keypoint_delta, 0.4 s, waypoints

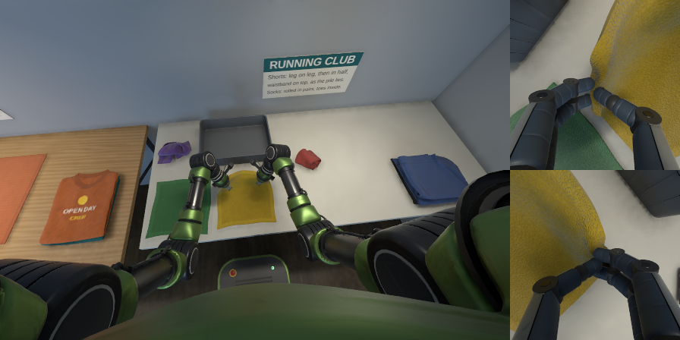R 41 872 438, -3 96 29, 59 -21 78, 0, tips 0 0 139, 12 7 144, -12 2 142. L -153 872 410, -3 96 29, 74 21 -63, 0, tips 0 7 142, 12 -9 145, -12 -9 144. Base. Camera 1740, 0 87 48, 100 0 0

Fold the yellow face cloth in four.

R501497496499500505499499505t500517489i500481490m500486493 L500498496500499505500498504t500478486i500520489m500519490 B500500500
